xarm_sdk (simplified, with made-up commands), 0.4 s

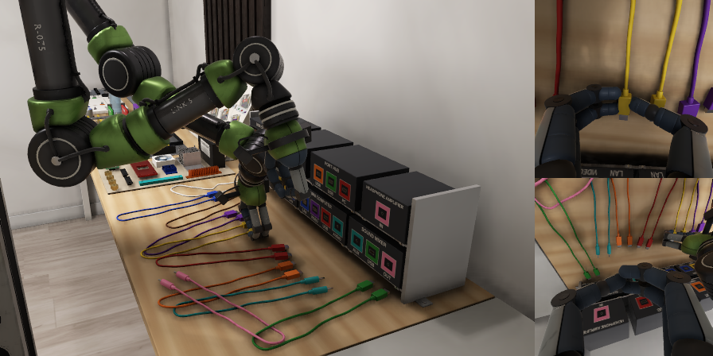R 416 -360 971, 20 24 -95, -5 97 24, 0, tips 0 -7 129, 12 3 130, -12 3 130. L 447 -130 779, 5 0 -100, 1 100 0, 9, tips 0 14 127, 12 -12 129, -12 -12 130. Base. Camera 47 -1055 1305, 40 85 -36, 91 -43 0
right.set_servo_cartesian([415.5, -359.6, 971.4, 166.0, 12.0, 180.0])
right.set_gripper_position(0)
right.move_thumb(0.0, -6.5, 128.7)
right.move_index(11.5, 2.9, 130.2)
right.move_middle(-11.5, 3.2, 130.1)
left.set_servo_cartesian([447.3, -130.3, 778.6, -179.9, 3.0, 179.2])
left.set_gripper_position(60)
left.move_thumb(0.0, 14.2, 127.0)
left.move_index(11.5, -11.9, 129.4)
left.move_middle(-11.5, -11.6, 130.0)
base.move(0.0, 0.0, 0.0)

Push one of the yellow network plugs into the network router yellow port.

right.set_servo_cartesian([415.8, -359.7, 971.3, 166.0, 12.0, 180.0])
right.move_thumb(0.0, -6.5, 128.8)
right.move_index(11.5, 2.6, 130.0)
right.move_middle(-11.5, 2.8, 130.5)
left.set_servo_cartesian([447.8, -128.9, 787.6, -180.0, 3.0, 179.2])
left.set_gripper_position(0)
left.move_thumb(0.0, 3.2, 120.5)
left.move_index(11.5, -3.0, 124.6)
left.move_middle(-11.5, -2.8, 124.9)
base.move(0.0, -0.2, 0.0)
